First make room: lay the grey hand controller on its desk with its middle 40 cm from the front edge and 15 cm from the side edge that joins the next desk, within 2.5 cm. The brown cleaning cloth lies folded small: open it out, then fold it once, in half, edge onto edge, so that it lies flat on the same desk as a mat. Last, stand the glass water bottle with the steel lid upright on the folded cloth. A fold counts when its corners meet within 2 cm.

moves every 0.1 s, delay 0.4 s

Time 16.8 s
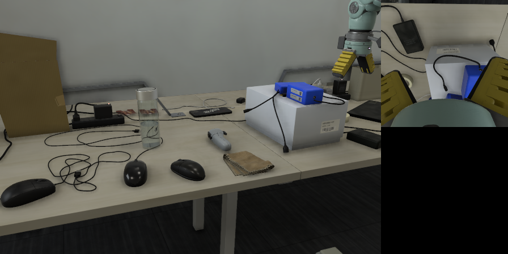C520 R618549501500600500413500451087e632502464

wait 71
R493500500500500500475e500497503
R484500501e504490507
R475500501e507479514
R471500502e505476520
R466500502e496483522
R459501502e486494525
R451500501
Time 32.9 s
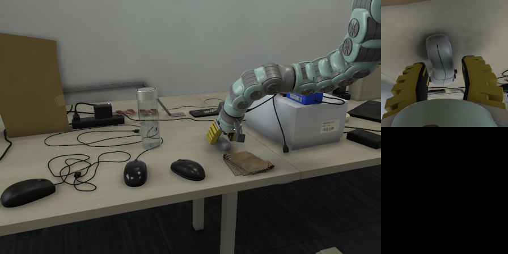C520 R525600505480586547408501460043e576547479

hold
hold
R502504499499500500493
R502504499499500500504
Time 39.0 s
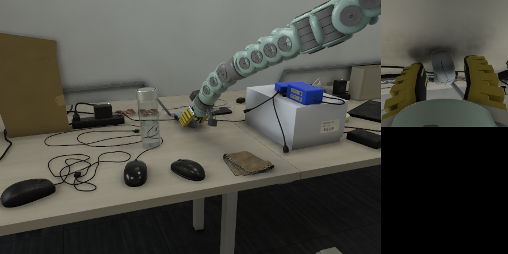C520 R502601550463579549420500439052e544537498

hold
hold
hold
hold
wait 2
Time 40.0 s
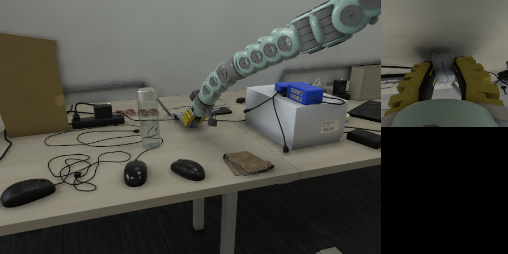C520 R502601550463579549420500439026e544537498

R501501499500500500504
hold
hold
hold
R500501500
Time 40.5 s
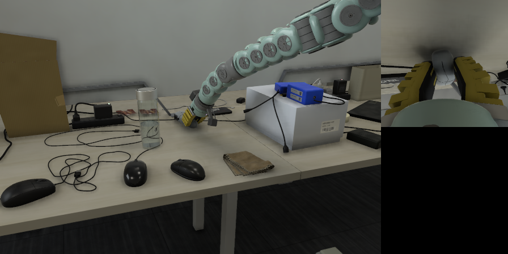C520 R502601550463579549420500439025e544536498

hold
hold
hold
hold
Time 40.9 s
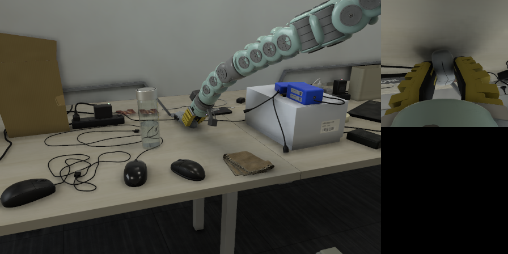C520 R502601550463579549420500439025e544536498

hold
hold
hold
hold
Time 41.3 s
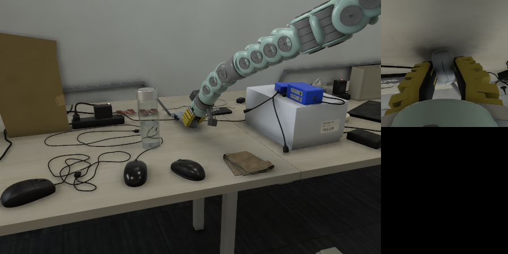C520 R502601550463579549420500439025e544537498

hold
hold
hold
hold
hold
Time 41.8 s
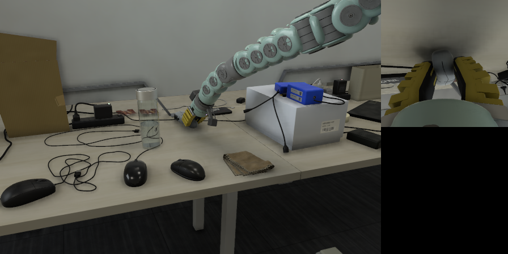C520 R502601550463579549420500439025e544537498

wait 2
R501501499
R503497497e497494495
R505493493e495489489
R509492486500500500500
R514495481e499489476
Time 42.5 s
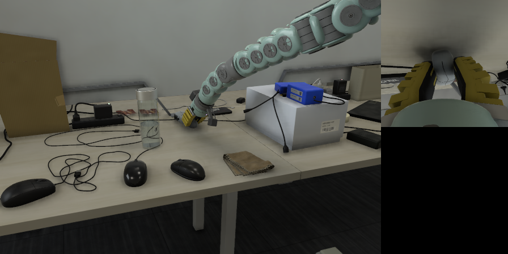C520 R502601550463579549420500439025e544537498

R518499476e502494473
R520503476
R514504481
R508506489
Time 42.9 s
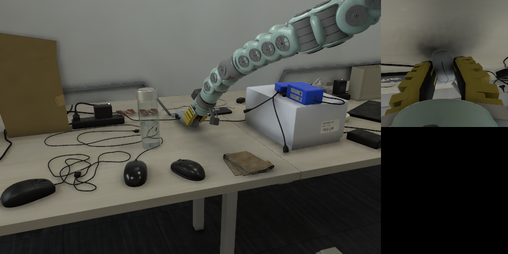C520 R504599548462579549421500439025e543534494

R503506495
hold
hold
hold
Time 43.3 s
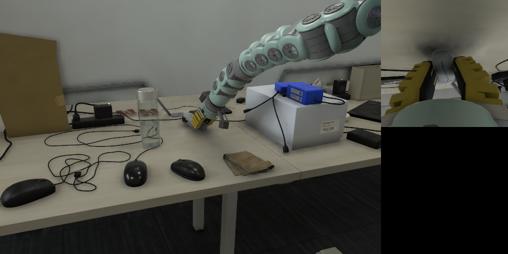C520 R511599539463579549421500439025e546533484

hold
hold
hold
hold
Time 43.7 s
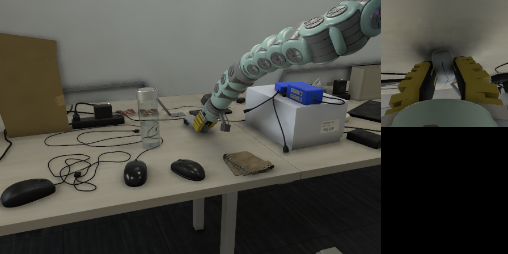C520 R511600538463579549421500439025e546535482

hold
hold
hold
hold
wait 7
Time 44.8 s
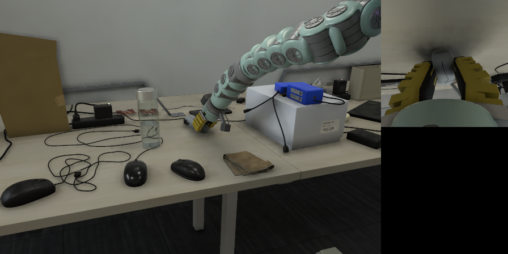C520 R511600538463579549421500439025e546535482

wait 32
R500501500500501500520
hold
hold
hold
hold
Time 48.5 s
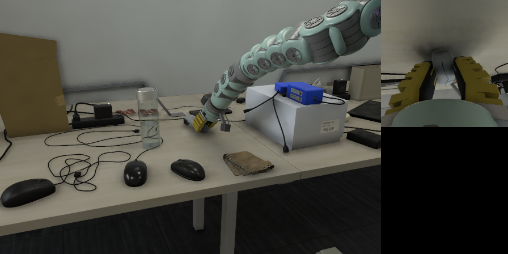C520 R511600538463579549420501439025e546535482

hold
hold
hold
hold
hold
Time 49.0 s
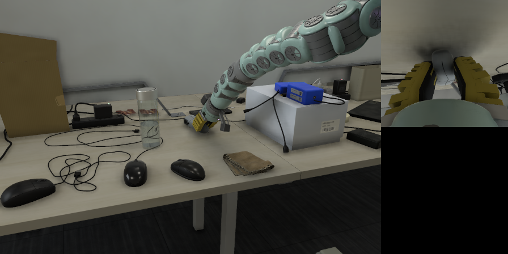C520 R511600538463579550420501440026e546534482

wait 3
R500495500e501497500
R500487500e502488500
R500478500e501479500
R500474500e500474501
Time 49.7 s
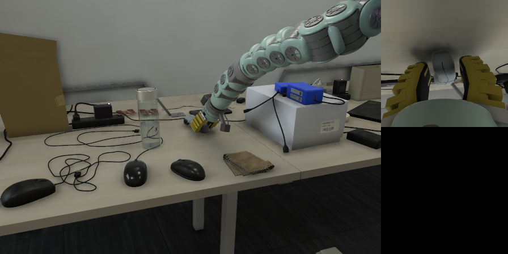C520 R511600538463579550420500440042e546535482

R500474500e500474500
R500478500e500478501
R501485500e500485500
R501494500e500494500
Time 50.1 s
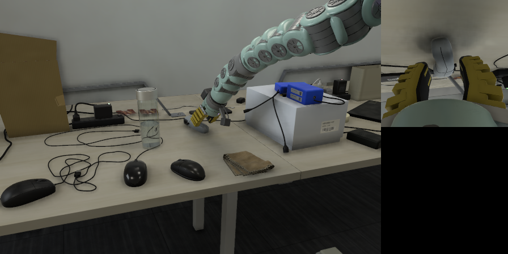C520 R511593538463579550420500440042e546527482

Re499498500
hold
hold
hold
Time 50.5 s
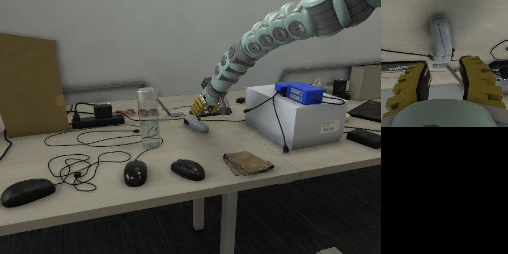C520 R511586538463579550420500440042e546521482

hold
hold
hold
hold
R498499500500499500500
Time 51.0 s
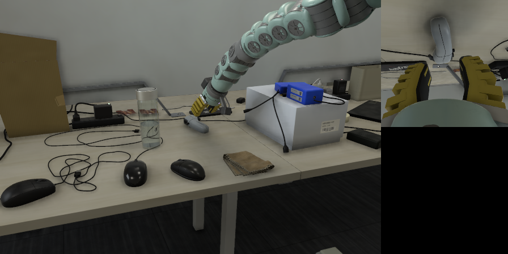C520 R512586538463579550420500440042e546520482

R497498501500498501500
R496497502500497501500
R495496503500497501500
R493494504501496501500
R491493504501495501500
R491493503501494500500
R490494501500494500500
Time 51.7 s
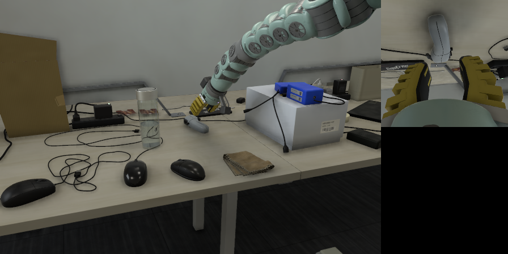C520 R511586538461578548422500438042e547521483

R489494500500492500500
R488493499500491500500e507505506
R488492498501491500500e508506505
R488494494500490499500
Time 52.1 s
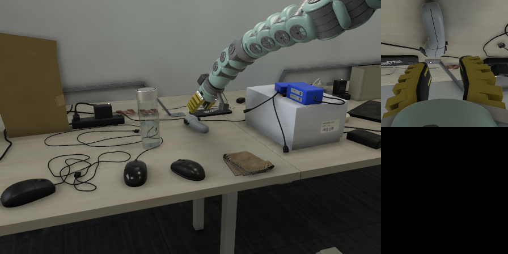C520 R507583540457578546426500432042e547521485

R490495493500489498500
R491496491500488498500
R491497487500488497500e510507505
R494500484499487496500
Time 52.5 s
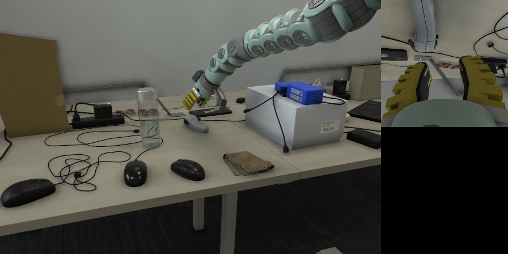C520 R502580538452578541435501424042e549523487

R496501481499486495500
R498502479499486495500
R501505476499486494500
R503506473498486494500e512508503
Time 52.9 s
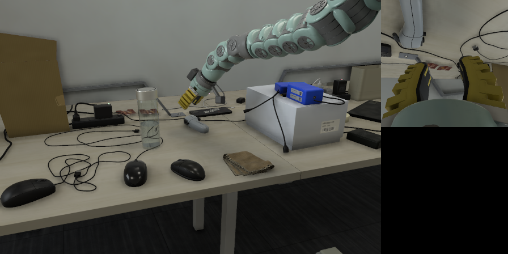C520 R499579535450579534447503416042e552524488

R507508471498486492500e513509503
R511509470498486491500
R513509468498486491500
R515510467498486491500
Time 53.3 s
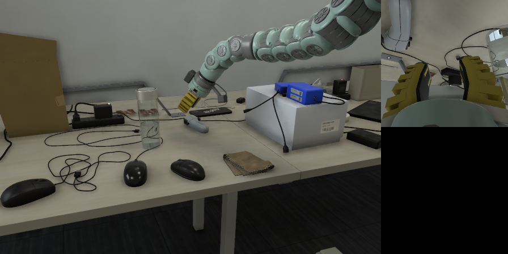C520 R498580525451584522466505406042e557527490

R519511467498486491500
R521510467498486490500
R524510466498487490500e514508497
R525509467499487490500e514510495
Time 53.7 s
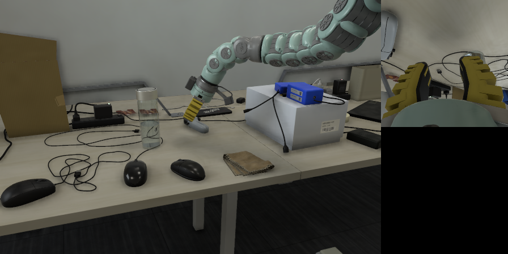C520 R502583514457589513483506402042e561530490

R527509468499488490500
R526506469499488491500
R527506470499489492500
R529505472499490492500
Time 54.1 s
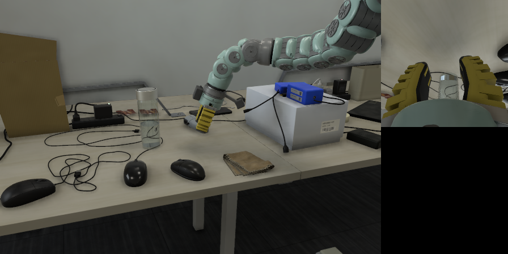C520 R510587500468595504503505400042e567532489

R527504474499491492500
R526502475499491492500
R525502477499492493500e511506491
R523500479500492494500
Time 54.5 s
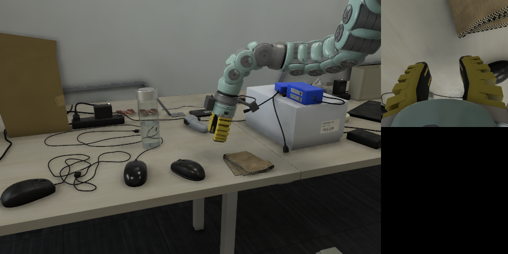C520 R523590486481598499522503402042e574535486

R522500482500493495500
R520499483500494495500
R519499485500495496500
R516498486500495496500
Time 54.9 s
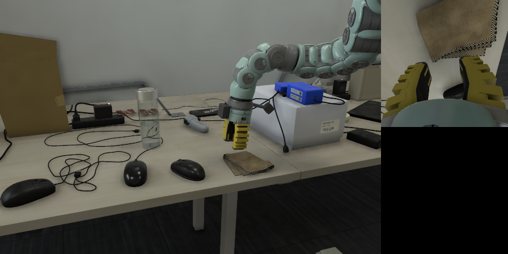C520 R534591476491600496534500406042e579537483

R514498489500495497500
R512498491500496497500
R510499492500497498500
R508499494500498498500
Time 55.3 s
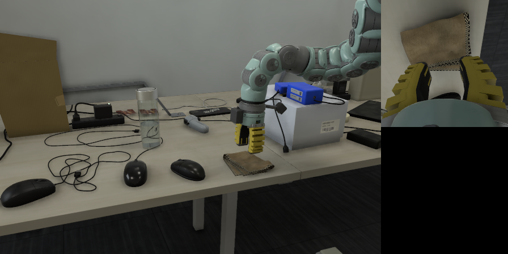C520 R542591469497600497542498409042e583537480

R506499496
hold
R501500499
hold
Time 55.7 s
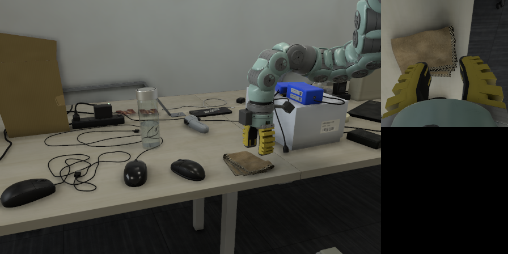C520 R546590466500600497546497411042e585538479

hold
hold
hold
hold
R499505498
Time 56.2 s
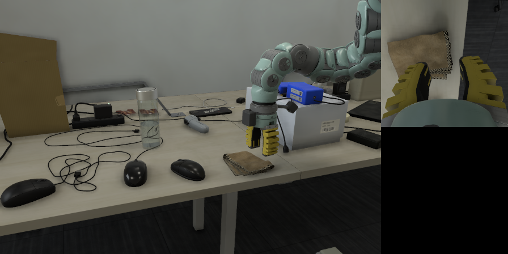C520 R548590465502600497547496412042e586538479

R499511496500501500500
R499518494500502500500e497504500
R500522494500503500500e497506499
R499521495e497506498
R500518496
R500515498
R501512500
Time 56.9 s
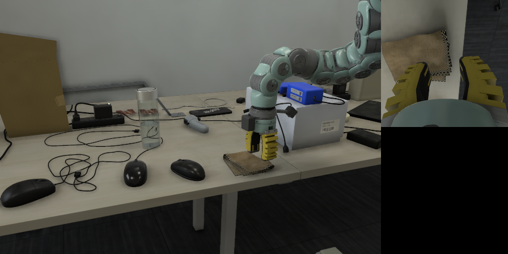C520 R548595463502600497545496411042e585539478

R501507500
hold
hold
R500501500
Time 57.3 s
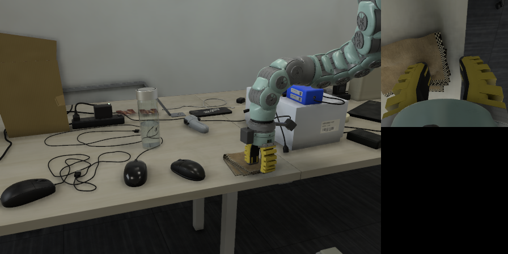C520 R547602462501600496544496410042e584541477

hold
hold
R500502500
R500503500
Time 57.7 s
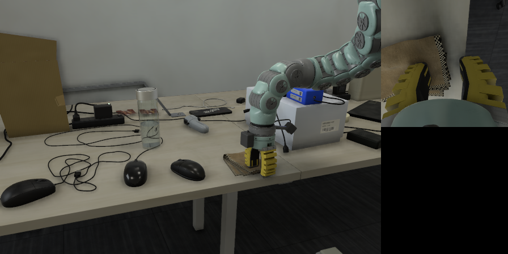C520 R547603462501600497544496410042e584542477

hold
hold
hold
hold
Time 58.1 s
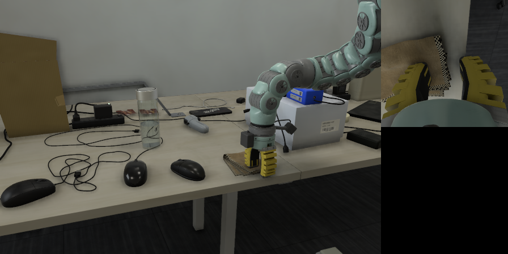C520 R547604462501600497544497410042e584542477

hold
R495502495500495499500
R489501491500490499500
R485501488499487500500
R487501489499488500500
R492501493499492500500
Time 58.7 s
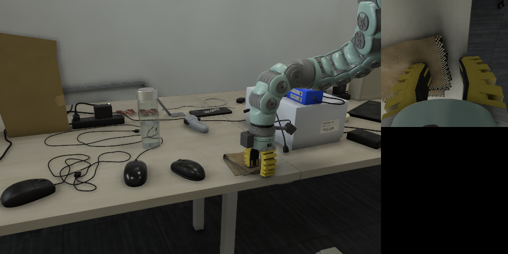C520 R547604462501600497544497410042e584542477

hold
R499501499
hold
hold
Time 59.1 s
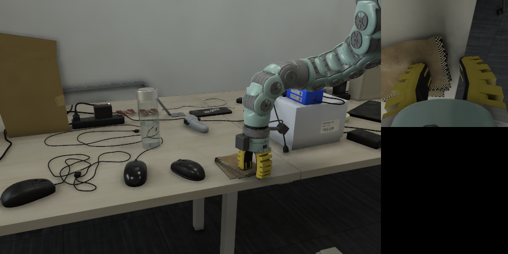C520 R542604459502600498558497419042e578542475

R498501502499500500460
R497500504499500500460
R496500505500500500460
R496501505
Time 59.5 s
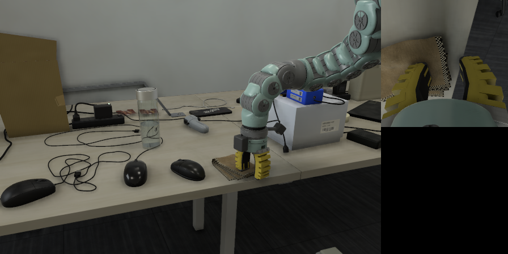C520 R542604458502600498559497419042e578542474

R496501505500500500460
R496502505
R497502505
R497502505
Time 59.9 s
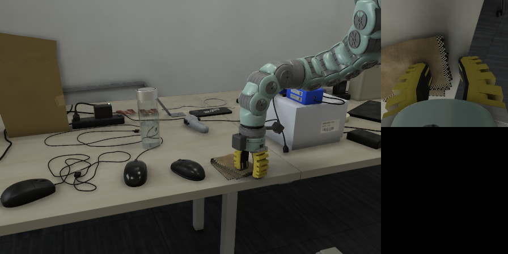C520 R540603460502600497559497419037e577542475

hold
R500500501
R500493501
R499487502
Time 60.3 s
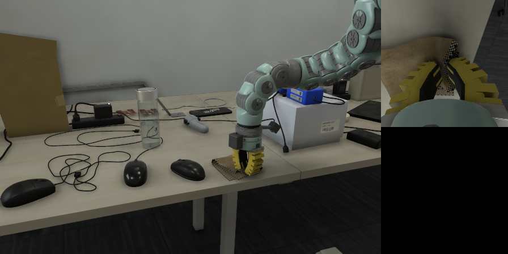C520 R539604462501600497559497419002e576542476

R498482503
R498483502
R499489501
hold
